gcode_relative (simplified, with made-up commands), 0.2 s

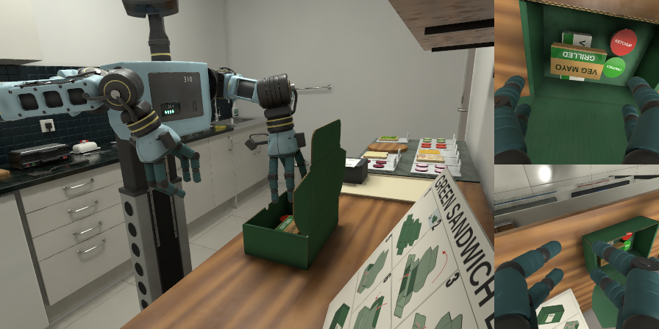R 389 -234 1052, 15 38 -91, 0 92 39, 32, tips 19 -24 131, 19 24 131, -19 24 131, -19 -24 131. L 538 -42 1012, 14 4 -99, -28 96 0, 112, tips 19 65 131, 19 -65 131, -19 -65 131, -19 65 132. Base. Camera 891 -617 1247, -62 74 -25, 78 63 -6

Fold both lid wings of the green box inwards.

T1 G91 G1 X0.7 Y-1.1 Z-0.5 A0.2 B0.0 C0.0 S32.0
T2 G91 G1 X0.7 Y-1.1 Z-0.4
M100 (base) -1.6 -42.3 4.3
